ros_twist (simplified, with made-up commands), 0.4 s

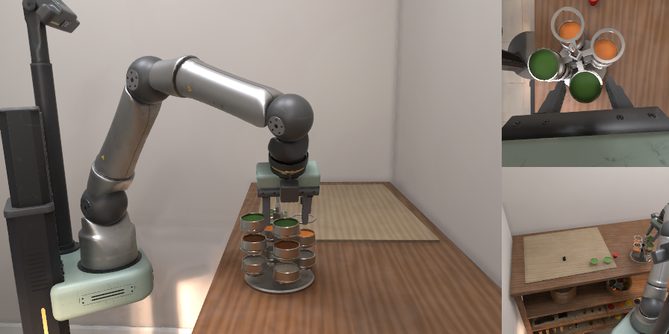R 325 -443 153, 19 38 -91, 90 -44 0, 63. Base. Camera -73 -1094 406, 44 88 -19, 89 -45 -3

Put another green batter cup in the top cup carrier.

twist: {linear: {x: 0.011, y: 0.070, z: 0.076}, angular: {x: 0.03, y: -0.02, z: 0.38}}
gripper: {position: 0.063}
cmd_vel: {linear: {x: 0.000, y: 0.000}, angular: {z: 0.000}}
